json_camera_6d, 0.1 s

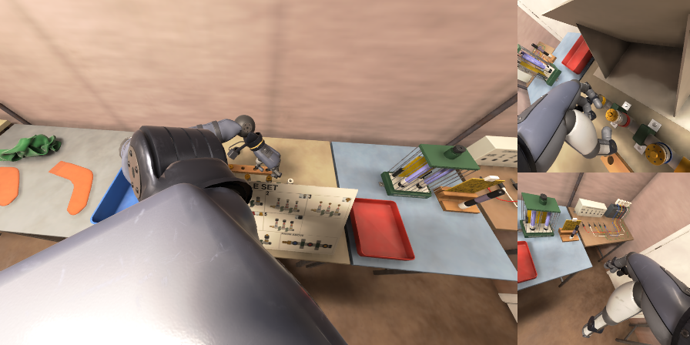R 550 215 99, 0 53 85, 83 -47 29, 96, tips 15 -12 123, 21 106 124, 4 106 125, -13 107 122, -28 104 102. L 36 5 704, 1 53 85, -86 -43 27, 20, tips 17 -22 106, 17 -71 108, 6 -43 74, -10 -40 66, -22 -39 59. Base. Head 57 58. Camera 735, 0 -53 -85
{"right": {"position": [0.550, 0.215, 0.099], "rotation": [-0.552, -0.708, 0.441, 0.834, -0.468, 0.292], "gripper": 0.096, "thumb": [0.015, -0.012, 0.123], "index": [0.021, 0.106, 0.124], "middle": [0.004, 0.106, 0.125], "ring": [-0.013, 0.107, 0.122], "little": [-0.028, 0.104, 0.102]}, "left": {"position": [0.036, 0.005, 0.704], "rotation": [-0.512, 0.732, -0.450, -0.859, -0.432, 0.275], "gripper": 0.020, "thumb": [0.017, -0.022, 0.106], "index": [0.017, -0.071, 0.108], "middle": [0.006, -0.043, 0.074], "ring": [-0.010, -0.040, 0.066], "little": [-0.022, -0.039, 0.059]}, "base": [0.000, 0.000, 0.000], "head": [0.987, 1.013]}

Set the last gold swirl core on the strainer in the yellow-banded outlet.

{"right": {"position": [0.550, 0.214, 0.098], "rotation": [-0.552, -0.708, 0.441, 0.834, -0.468, 0.292], "gripper": 0.096, "thumb": [0.015, -0.012, 0.123], "index": [0.021, 0.106, 0.124], "middle": [0.004, 0.106, 0.125], "ring": [-0.013, 0.107, 0.122], "little": [-0.028, 0.104, 0.102]}, "left": {"position": [0.000, -0.021, 0.703], "rotation": [-0.486, 0.744, -0.459, -0.874, -0.412, 0.257], "gripper": 0.021, "thumb": [0.017, -0.021, 0.107], "index": [0.017, -0.071, 0.108], "middle": [0.007, -0.043, 0.074], "ring": [-0.010, -0.040, 0.066], "little": [-0.021, -0.039, 0.059]}, "base": [0.000, 0.000, 0.000], "head": [0.986, 1.013]}
